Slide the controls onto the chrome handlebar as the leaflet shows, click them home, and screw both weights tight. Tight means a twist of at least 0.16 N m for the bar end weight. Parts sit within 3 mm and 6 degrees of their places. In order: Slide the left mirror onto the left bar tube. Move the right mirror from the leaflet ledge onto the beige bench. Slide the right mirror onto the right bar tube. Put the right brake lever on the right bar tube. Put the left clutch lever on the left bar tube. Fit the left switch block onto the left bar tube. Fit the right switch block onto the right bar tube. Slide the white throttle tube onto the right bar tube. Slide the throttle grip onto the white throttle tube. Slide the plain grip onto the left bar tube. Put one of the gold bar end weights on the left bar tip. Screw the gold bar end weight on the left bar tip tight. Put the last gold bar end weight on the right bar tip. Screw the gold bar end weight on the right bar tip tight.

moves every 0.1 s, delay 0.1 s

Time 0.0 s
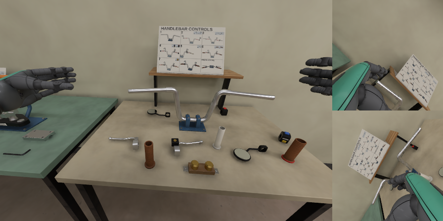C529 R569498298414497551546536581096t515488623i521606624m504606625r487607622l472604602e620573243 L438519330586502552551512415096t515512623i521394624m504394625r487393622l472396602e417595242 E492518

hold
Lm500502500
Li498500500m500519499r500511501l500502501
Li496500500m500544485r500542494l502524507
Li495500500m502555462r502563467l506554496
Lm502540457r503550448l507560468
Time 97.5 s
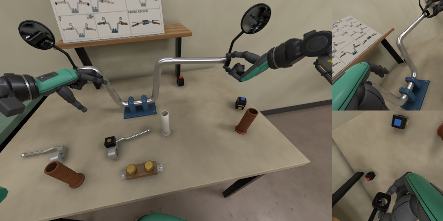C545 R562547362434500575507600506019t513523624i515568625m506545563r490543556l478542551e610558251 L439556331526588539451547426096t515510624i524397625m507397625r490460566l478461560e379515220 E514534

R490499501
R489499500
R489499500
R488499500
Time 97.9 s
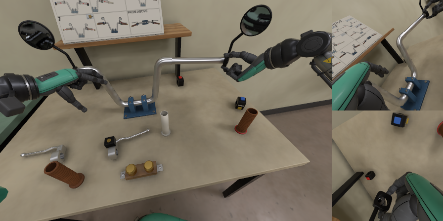C545 R560547363434500576507600506019t514523624i515568625m506545563r490543556l478542551e609558252 L439556331526588539451547426096t515510624i524397625m507397625r490460566l478461560e379515220 E514534

R491498500
R499499499500500500500
R500498499500499500500
hold
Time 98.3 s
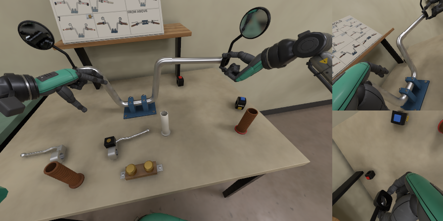C545 R559548363435500576507600505019t515523624i515568625m506545563r490543556l478542551e608558252 L439556331526588539451547426096t515510624i524397625m507397625r490460566l478461560e379515219 E514534

hold
hold
Rt501531489
hold
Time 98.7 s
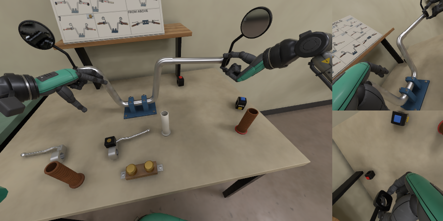C545 R559548363434500575507600505019t514523624i515568625m506545563r490543556l478542551e609558252 L439556331526588539451547426096t515510624i524397625m507397625r490460566l478461560e379515220 E514534

R499498500501499500500
R500498501
hold
hold
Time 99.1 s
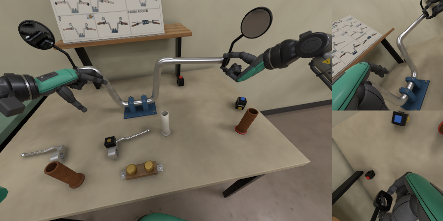C545 R560548363434500575507600506019t513523624i515568625m506545563r490543556l478542551e609558251 L439556331526588539451547426096t515510624i524397625m507397625r490460566l478461560e379515220 E514534

R497498500
R495498500
R495498500
hold
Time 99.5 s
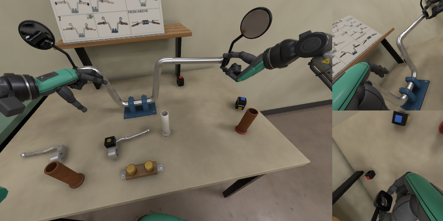C545 R559548363434500575507600506019t513523624i515569625m506545563r490543556l478542551e609558252 L439556331526588539451547426096t515510624i524397625m507397625r490460566l478461560e379515219 E514534

hold
R502498500
R508498499
R512498499
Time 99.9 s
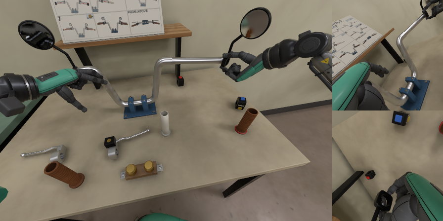C545 R560548363434500575507600506018t513523624i515569625m506545563r490543556l478542551e609558252 L439556331526588539451547426096t515510624i524397625m507397625r490460566l478461560e379515219 E514534

R513499499
R509500499
R505500500t506530490
hold
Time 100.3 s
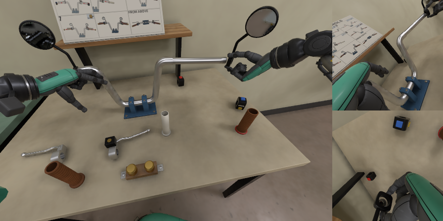C545 R564547363434499575507600507018t511523624i515569625m506545563r490543556l478542551e610557250 L439556331526588539451547426096t515510624i524397625m507397625r490460566l478461560e379515220 E514534

hold
hold
hold
R501500502498492499500
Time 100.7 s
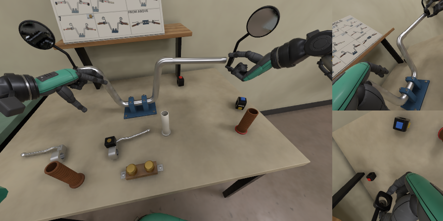C545 R565547363434500575507600506019t512523624i515568625m506545563r490543556l478542551e610557250 L439556331526588539451547426096t515510624i524397625m507397625r490460566l478461560e379515220 E514534

R502499504496485499500
R502499505495481500500
R502499505495481500500
R502499505495480499500
